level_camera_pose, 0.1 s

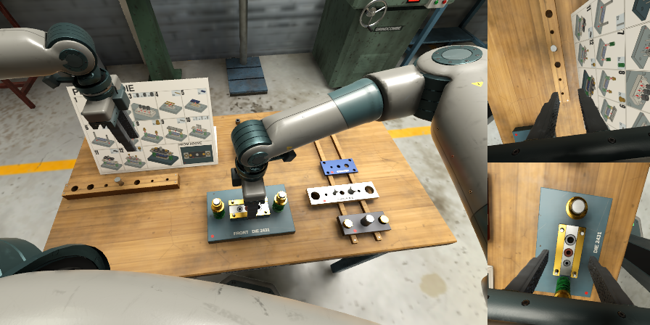R 17 586 261, 0 100 0, 12 0 -99, 76. L -312 481 394, 0 100 -1, -12 1 99, 36. Base. Head 12 56. Camera 690, 0 83 56, 100 0 0
R504646315500600500512500401076 L422620349500600499488501599036 B500500500 E500500

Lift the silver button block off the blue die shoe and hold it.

R504647315
